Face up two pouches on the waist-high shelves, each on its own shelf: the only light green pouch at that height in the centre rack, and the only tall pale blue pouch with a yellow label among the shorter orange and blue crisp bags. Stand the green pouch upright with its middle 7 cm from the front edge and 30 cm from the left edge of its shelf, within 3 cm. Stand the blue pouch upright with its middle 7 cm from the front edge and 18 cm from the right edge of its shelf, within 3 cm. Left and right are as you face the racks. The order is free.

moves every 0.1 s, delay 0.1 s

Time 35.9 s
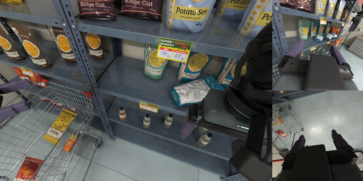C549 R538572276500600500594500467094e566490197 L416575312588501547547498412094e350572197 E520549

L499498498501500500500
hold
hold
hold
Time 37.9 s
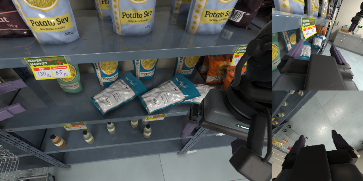C549 R538572276500600500594500467094e566490197 L416574311588500548548500412094e351572196 E520549

hold
hold
hold
hold
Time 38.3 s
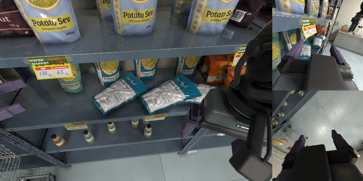C549 R538572276500600500594500467094e566490197 L416574311588500548548500412094e351572196 E520549

R500501500 L500501500
R500507500e500507500 L500507500e500507500
R500516500e500516500 L500516500e500516500
R500522500e501521500 L500522500e500521500
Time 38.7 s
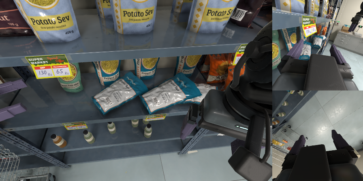C549 R538572276500600500594500467094e566490197 L416575311588500548548500412094e351572196 E520549

R500525500e502521502 L500525500e500521500
R500524500e501520501 L500524500e500519500
R500520500e500520500 L500520500e500519500
R500517500e499520499 L500517500e500520500
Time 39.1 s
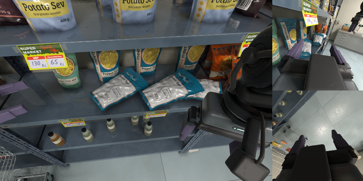C549 R538573276500600500594500467094e566490198 L416576311588500548548500412094e351572196 E520549

R500512500e498518497 L500512500e500520500
hold
hold
hold
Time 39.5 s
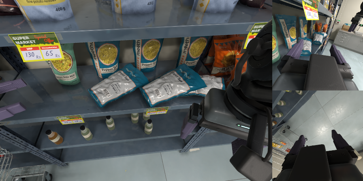C549 R538571276500600500594500467094e566490197 L416574311588500548548500412094e350572196 E520549

hold
hold
E504499
E523495
E553489
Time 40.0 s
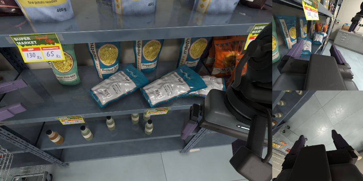C549 R539572275500600500594500465094e565490196 L417574312588500547547500412094e350572198 E520549

E586483
E610478
E619476
E611477
